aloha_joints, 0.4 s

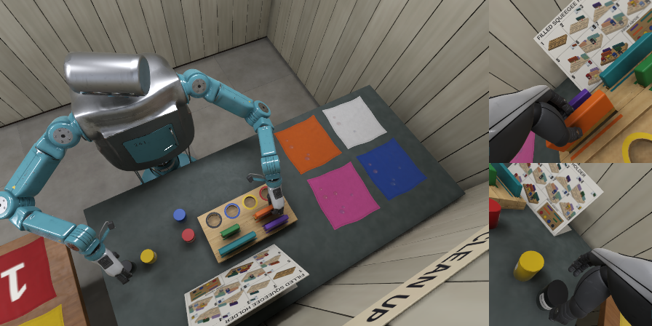R joints 48 63 -48 115 48 -64 38, 505 -292 901, 0 1 -100, 99 17 0, 75, tips 15 2 125, 21 92 125, 4 92 125. L joints 42 48 -28 98 43 -68 25, 578 331 902, 5 -5 -100, -100 4 -5, 15, tips 15 -31 124, 21 -60 126, 4 -60 125. Torso joints 295. Base. Camera 761 25 2016, -34 24 -91, 48 88 6
[0.726, 0.834, -0.495, 1.702, 0.752, -1.184, 0.433, 0.15, 0.015, -0.031, 0.124, 0.021, -0.060, 0.126, 0.004, -0.060, 0.125, 0.834, 1.091, -0.841, 2.007, 0.833, -1.117, 0.662, 0.78, 0.015, 0.002, 0.125, 0.021, 0.092, 0.125, 0.004, 0.092, 0.125, 0.295, 0.000, 0.000, 0.000]

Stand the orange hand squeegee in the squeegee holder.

[0.713, 0.830, -0.498, 1.696, 0.743, -1.169, 0.433, 0.00, 0.016, -0.050, 0.118, 0.020, -0.048, 0.121, 0.005, -0.053, 0.122, 0.834, 1.091, -0.841, 2.007, 0.833, -1.117, 0.662, 0.78, 0.015, 0.002, 0.124, 0.021, 0.091, 0.125, 0.004, 0.092, 0.125, 0.295, 0.000, 0.000, 0.000]
